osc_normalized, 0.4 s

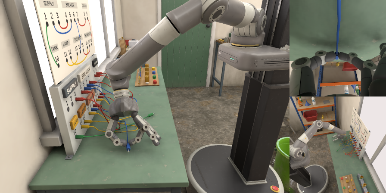R 657 353 28, -8 53 -84, -100 -5 7, 6, tips 0 -17 158, 30 115 165, 0 12 161, -30 100 175. Camera 623 925 479, -5 -91 -41, -100 8 -4

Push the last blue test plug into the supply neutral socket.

[-0.251, 0.132, 0.325, -0.021, -0.166, -0.456, 1.00, 0.000, -0.047, 0.029, 0.000, -0.062, 0.036, 0.000, 0.063, 0.061, 0.000, -0.031, 0.013]
